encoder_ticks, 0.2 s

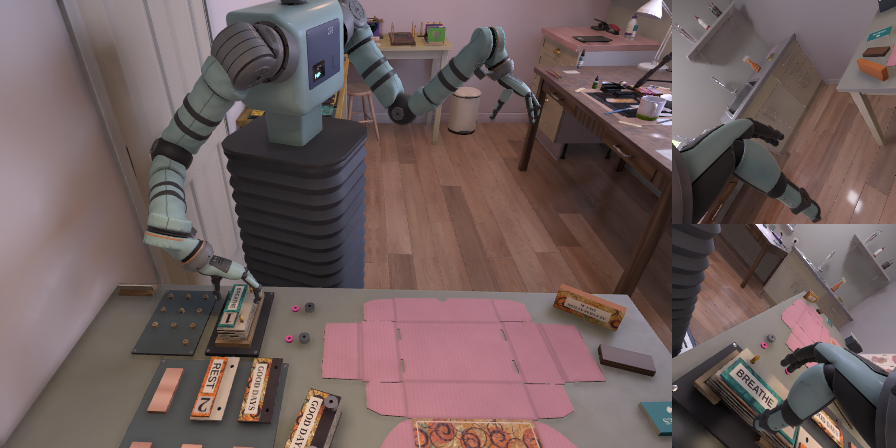R joints -44 12 46 111 102 -90 -46, 67 -480 902, 0 0 -100, 94 35 0, 70, tips 13 -1 105, 20 82 106, 5 82 105. L joints 37 -1 6 104 41 -128 49, 524 184 1116, 0 0 -100, -100 0 0, 81, tips 13 10 103, 18 -89 104, 3 -90 105. Torso joints 401. Base. Camera 527 -976 1519, -34 75 -57, 92 40 -3
1545,2188,2569,3312,3212,1024,1521,70,13,-1,105,20,82,106,5,82,105,2470,2040,2115,3235,2520,591,2607,81,13,10,103,18,-89,104,3,-90,105,401,0,0,2048

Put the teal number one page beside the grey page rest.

1547,2187,2562,3301,3206,1035,1508,67,13,1,105,20,81,105,5,79,105,2470,2040,2114,3235,2520,591,2607,81,13,10,103,18,-89,104,3,-90,105,401,0,0,2048
